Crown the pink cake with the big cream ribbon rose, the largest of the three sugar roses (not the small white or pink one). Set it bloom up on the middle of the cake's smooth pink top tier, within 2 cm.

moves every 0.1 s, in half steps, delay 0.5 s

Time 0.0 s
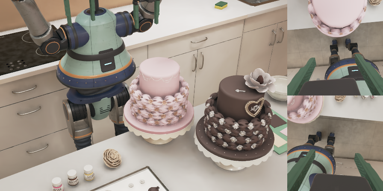C534 R442636573499600500414500450080e383611592 L503650601500600499414499449080e528613663

hold
R503512492500502500500
R508528483500504500500e498512473
R515550471502506501500e499524449
R521568459504510501500e502528444
R525580451504514501500e507526455
R526586449503516502500e512524461
R527588448503516502500e518522463
R528588446505514504500e522522464
R525588447505514504500e528524463
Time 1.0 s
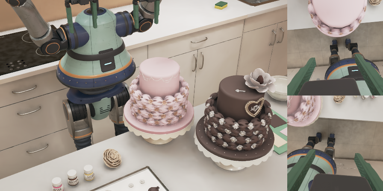C534 R444644568499600501412499453080e382613587 L502650601500600499414499449080e528613663

R527588448505516504500e531526463
R527588448505516504500e532538454
R526588449505516504500e535548451
R526590449506516505500e537550455
R526590449506516505500e539556455
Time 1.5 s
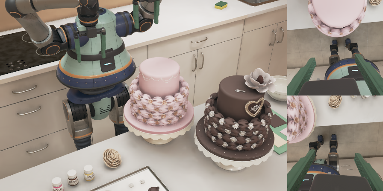C534 R451668554496600506406498465080e386620575 L502650601500600499414499449080e528613663

R526590452505516504500e540558460
R525592454504516505500e544556468
R525592454504514505500e546562469
R524594455504514505500e543570473
R521596459502516504500e546566479
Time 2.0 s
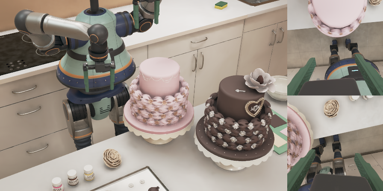C534 R458692540493599513402495480080e396631563 L502650600500600499414499449080e528613663

R519596462502516504500
R517590468502512504500
R514582475500510503500
R509566484499506502500
R503550492500504500500e512540494
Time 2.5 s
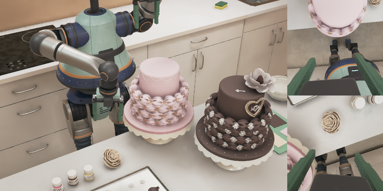C534 R464718528489598518401490494080e409648554 L503650601500600499414499449080e528613663

R502530497e501528496
R500512497500500500500
hold
hold
R500502500
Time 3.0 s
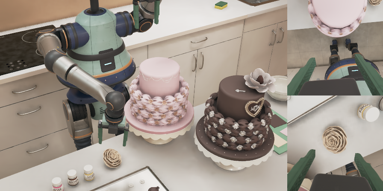C534 R467740521488597521401487503080e420665552 L503650600500600499414499449080e528613663

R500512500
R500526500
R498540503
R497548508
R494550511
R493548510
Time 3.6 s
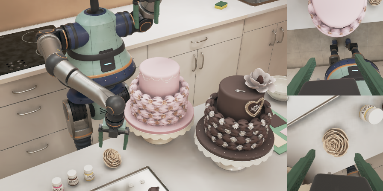C534 R467743521488597521401487504080e420668551 L503650601500600499414499449080e528613663

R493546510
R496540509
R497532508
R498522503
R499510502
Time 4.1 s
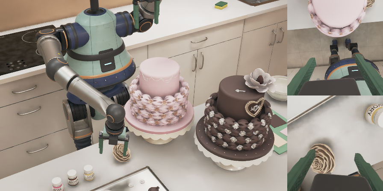C534 R467753522488597521401487503080e420673551 L503650601500600499414499449080e528613663

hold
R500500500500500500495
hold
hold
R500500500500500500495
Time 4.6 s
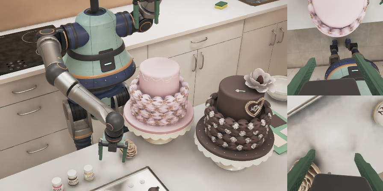C534 R465763524488597521401487503080e419678550 L503650601500600499414499449080e528613663

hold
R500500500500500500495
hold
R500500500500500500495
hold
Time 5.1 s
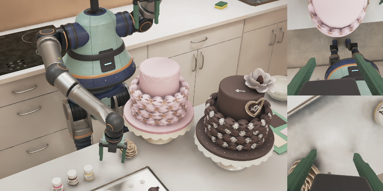C534 R465763524488597521401487503075e419678550 L503650601500600499414499449080e528613663

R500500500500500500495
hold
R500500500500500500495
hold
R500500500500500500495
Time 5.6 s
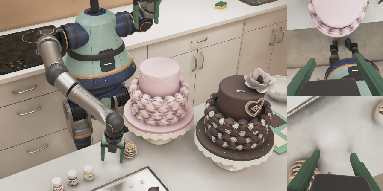C534 R465763524488597521401487503060e419678550 L503650601500600499414499449080e528613663

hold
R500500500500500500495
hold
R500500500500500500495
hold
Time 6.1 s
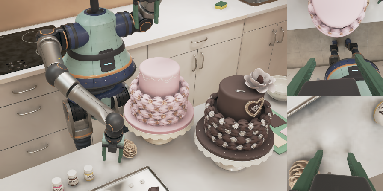C534 R465763524488597521401487503050e419678550 L503650601500600499414499449080e528613663

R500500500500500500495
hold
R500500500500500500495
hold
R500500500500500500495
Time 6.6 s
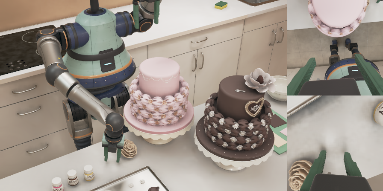C534 R465763524488597521401487503035e419678550 L503650601500600499414499449080e528613663

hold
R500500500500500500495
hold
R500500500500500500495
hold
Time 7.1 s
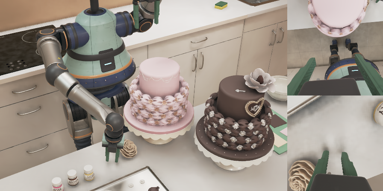C534 R465763524488597521401487503025e419678550 L503650601500600499414499449080e528613663

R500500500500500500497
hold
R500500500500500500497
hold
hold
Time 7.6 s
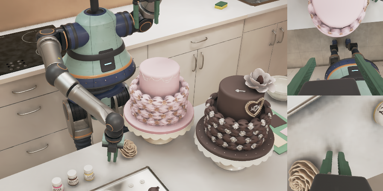C534 R465763524488597521401487503010e419678550 L503650601500600499414499449080e528613663

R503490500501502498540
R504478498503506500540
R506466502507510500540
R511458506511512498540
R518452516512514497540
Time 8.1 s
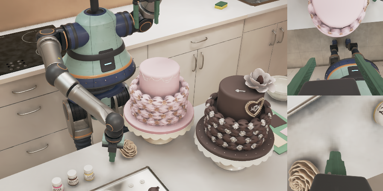C534 R465763524488597521401487503000e419678550 L503650601500600499414499449080e528613663

R526454525512516497540
R533466530515518496540
R540480530515518496532
R537492523512516497500
R536500515511512498500
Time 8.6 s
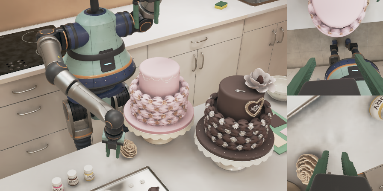C534 R467757525490596527401487509030e419677550 L503650601500600499414499449080e528613663

R529504505508510499500
R523504500507506498500
hold
R503502500
hold
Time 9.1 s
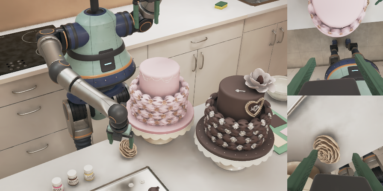C534 R476749532499592539403489524075e423676552 L503650601500600499414499449080e528613663

hold
R502508504503498500500
R501516508504496498500
R500524513506494499500
R498530516506494499500
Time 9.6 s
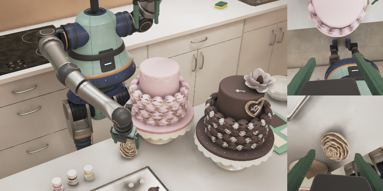C534 R481749532502590544405489528080e429681555 L503650601500600499414499449080e528613663

R500534520
R501534518
R501530516
R499528514
R500522510
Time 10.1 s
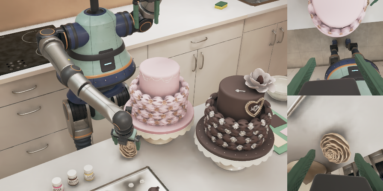C534 R481753534501588547404488524080e431684556 L502650601500600499414499449080e528613663

R501514508
R501506506
hold
hold
R501500498500500500495
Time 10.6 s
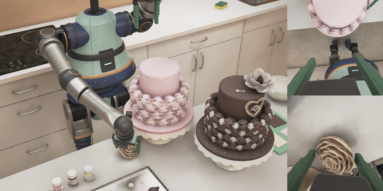C534 R481762539501588547403488523080e429687555 L503650601500600499414499449080e528613663

hold
R500500500500500500495
hold
hold
R500500500500500500495
hold
